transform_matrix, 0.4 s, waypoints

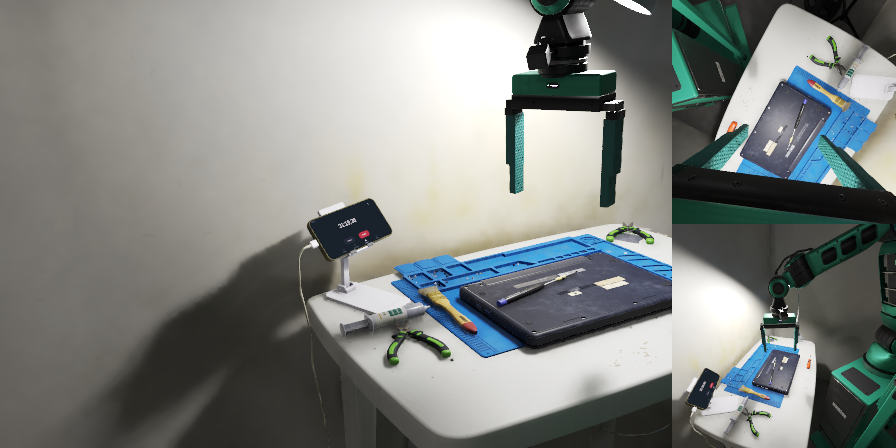R 487 433 203, 0 -1 -100, 40 92 -1, 128. Camera -418 359 460, 86 41 -31, 41 -91 -8
matrix: -0.918 0.398 0.000 0.487 0.398 0.918 -0.008 0.433 -0.003 -0.007 -1.000 0.203; gripper: 0.128

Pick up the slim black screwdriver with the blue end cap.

matrix: -0.835 0.550 0.001 0.512 0.550 0.835 0.003 0.473 0.001 0.002 -1.000 0.156
